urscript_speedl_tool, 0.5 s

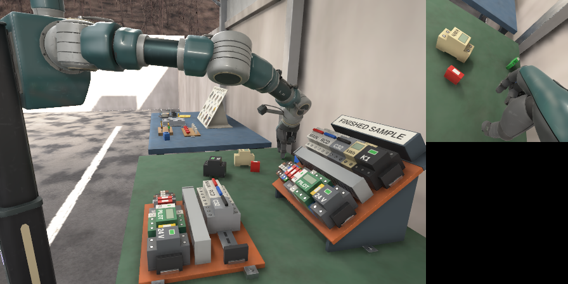R 254 290 920, 0 100 0, 9 0 100, 37, tips 15 11 125, 14 82 126, 7 44 74, -10 40 66, -22 39 60. Base. Camera 390, 0 27 96, 100 0 0

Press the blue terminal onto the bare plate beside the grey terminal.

speedl(in_tool([0.007, -0.002, -0.004, 0.00, 0.00, 0.00]), a=5)
rq_move(156)
set_thumb([0.000, 0.000, 0.000])
set_index([0.000, 0.000, 0.000])
set_middle([0.000, 0.000, 0.000])
set_ring([0.000, 0.000, 0.000])
set_little([0.000, 0.000, 0.000])
set_base([0.046, -0.037, 0.056])
